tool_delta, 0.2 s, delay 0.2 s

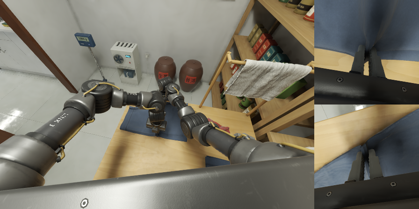R 48 701 511, 0 100 0, 97 0 -23, 11. L -3 699 292, 0 100 0, 97 0 -24, 10. Base. Head -6 54. Camera 1540, 0 81 58, 100 0 0

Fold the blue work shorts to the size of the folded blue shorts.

R500500466500500500495 L500499468500500500495
